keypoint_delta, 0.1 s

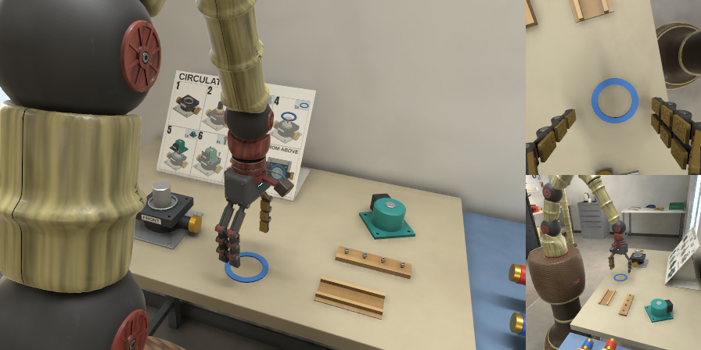R -9 556 697, 1 100 0, -53 0 -85, 115. Base. Camera 618, 2 49 87, 100 -4 0

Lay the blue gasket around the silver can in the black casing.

R502504498503498500496500505 B500500500
